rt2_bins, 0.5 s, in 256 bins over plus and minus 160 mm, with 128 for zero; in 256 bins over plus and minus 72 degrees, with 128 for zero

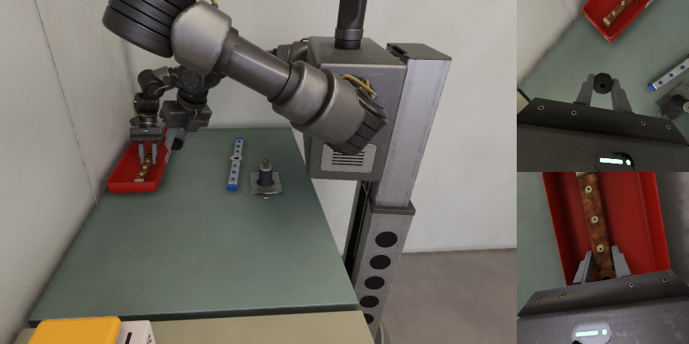R 671 -159 870, -7 48 -87, 99 14 0, 32. L 468 95 1074, 42 -18 -89, -71 -67 -20, 30. Base. Camera 197 845 1442, 6 -86 -51, -100 -8 1

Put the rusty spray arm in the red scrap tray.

0 128 129 133 128 128 128 127 128 128 128 128 128 128 255 128 128 128
